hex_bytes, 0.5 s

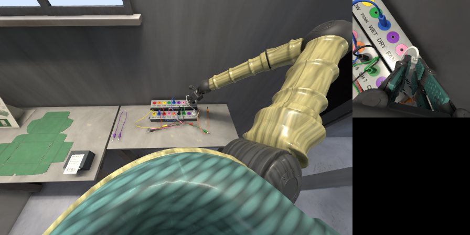R 121 706 685, -31 88 35, 75 0 66, 13. Base. Head -30 54. Camera 835, 0 81 58, 100 0 0

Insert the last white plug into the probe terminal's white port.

7FA8068118027B27FFFFF800800800800800
